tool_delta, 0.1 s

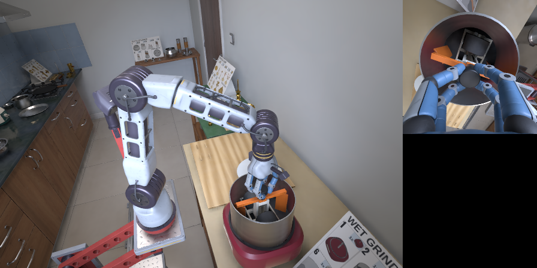R 130 604 517, 0 100 -1, -80 -1 -60, 14, tips 19 -16 145, 18 15 145, -18 14 145, -18 -14 145. Base. Camera 870, -7 56 82, 99 12 0

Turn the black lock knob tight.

R501499498500500502491t500499500i500500501m500500501r500500501 B500500500
